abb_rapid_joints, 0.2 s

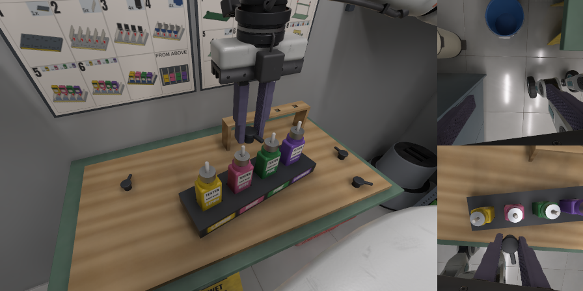R joints 128 57 -103 115 -63 100 72, 369 -256 266, -1 -1 -100, -25 -97 1, 27. L joints 126 102 -122 143 -92 97 -137, 250 360 98, 0 0 -100, 0 -100 0, 128. Torso joints 391. Base. Head -32 42. Camera 141 -44 507, 63 -40 -67, -53 -85 0
T_ROB_R: MoveAbsJ [128.3,57.3,-102.7,114.7,-63.2,100.2,71.6], vmax, fine, tool0;
T_ROB_R: g_MoveTo 27.4;
T_ROB_L: MoveAbsJ [125.8,101.7,-122.2,142.9,-91.8,97.3,-136.9], vmax, fine, tool0;
T_ROB_L: g_MoveTo 128.0;
Set_torso [390.8];
Set_base [0.0,0.0,0.0];
Set_head [-32.0,41.8];

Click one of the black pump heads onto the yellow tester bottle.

T_ROB_R: MoveAbsJ [126.5,48.3,-102.8,110.9,-62.4,95.7,78.0], vmax, fine, tool0;
T_ROB_R: g_MoveTo 14.0;
T_ROB_L: MoveAbsJ [125.9,101.8,-122.1,142.9,-91.6,97.4,-137.0], vmax, fine, tool0;
Set_base [-0.2,0.0,0.0];
